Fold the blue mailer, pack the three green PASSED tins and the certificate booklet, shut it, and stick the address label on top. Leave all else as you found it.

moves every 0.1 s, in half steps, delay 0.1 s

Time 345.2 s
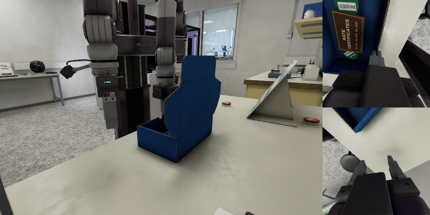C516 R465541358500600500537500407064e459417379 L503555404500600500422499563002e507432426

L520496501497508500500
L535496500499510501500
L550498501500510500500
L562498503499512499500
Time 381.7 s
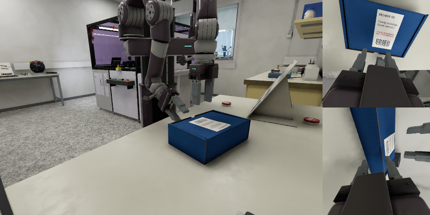C516 R519552399551550430532414461053e498455429 L537534392499600500421499439054e543419431

R463446469492508512500 L591462547
R462446470494508511513 L593462548501500499513
R462446470492508510500 L591462549
R466450472494508511500 L584464545
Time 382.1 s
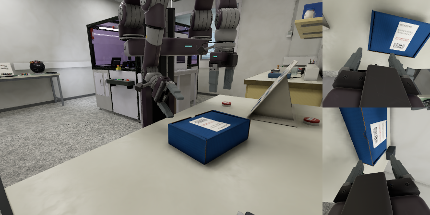C516 R511540393543551425537415464080e493444426 L556526402499600500421499439079e556408437

R480468484495506507500 L553476528
R492488494 L521490511
hold
hold
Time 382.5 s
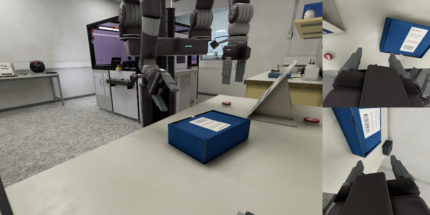C516 R506534389537550422540415465080e490437425 L568521409499600500421499439079e563403442

hold
hold
hold
hold
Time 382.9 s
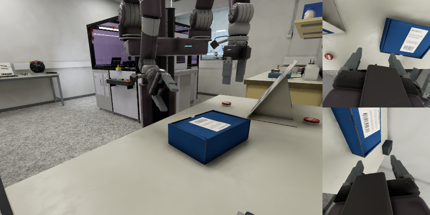C516 R506534389537550422540415465080e490437425 L568521409500600501421500439079e563403442

hold
hold
hold
hold
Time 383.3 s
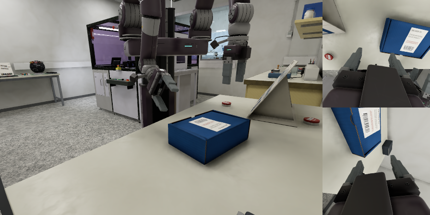C516 R506534389537550422540415465080e490437425 L568521408500600501421500439079e563403442

hold
hold
hold
hold
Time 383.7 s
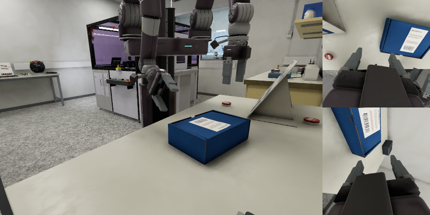C516 R506534389537550422540415465080e490437425 L568521409500600500421500439079e563403442

done
